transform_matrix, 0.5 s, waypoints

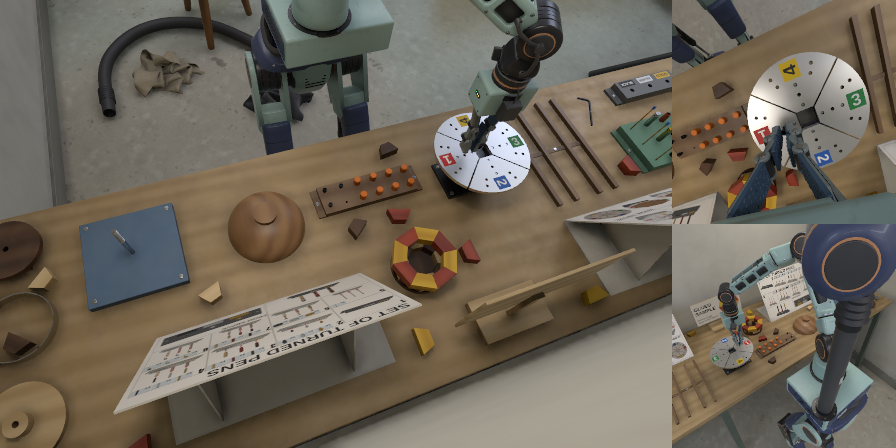R 447 200 964, -1 0 -100, 13 99 0, 8. Base. Camera 855 -318 1662, -40 22 -89, 34 94 8
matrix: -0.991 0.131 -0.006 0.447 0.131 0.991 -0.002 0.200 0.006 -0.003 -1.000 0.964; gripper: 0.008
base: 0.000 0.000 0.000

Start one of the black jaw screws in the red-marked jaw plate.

matrix: -0.991 0.130 -0.005 0.448 0.130 0.991 -0.001 0.200 0.005 -0.002 -1.000 0.944; gripper: 0.000
